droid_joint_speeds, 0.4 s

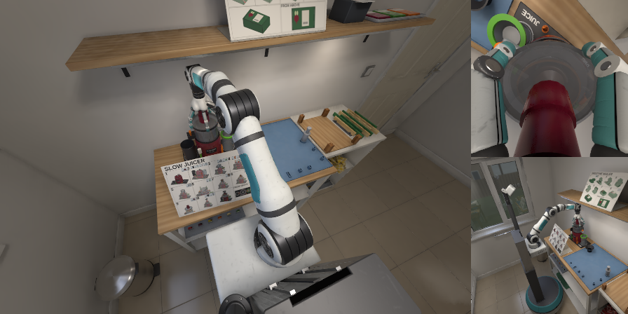R joints -7 46 59 0 76 -65, 739 85 286, 0 0 -100, 31 95 0, 148, tips 0 -83 148, 77 -26 147, 48 65 147, -48 66 147, -79 -27 147. Torso joints 777. Base. Head -20 52. Camera 15 162 856, 58 -21 -79, -34 -94 0

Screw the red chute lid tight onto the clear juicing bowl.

[0.00, 0.02, -0.01, 0.00, 0.00, 0.19, 0.16, 0.000, 0.000, 0.000, 0.000, 0.000, 0.000, 0.000, 0.000, 0.000, 0.000, 0.000, 0.000, 0.000, 0.000, 0.000, 0.000, 0.000, 0.000, 0.000, 0.00, 0.00]
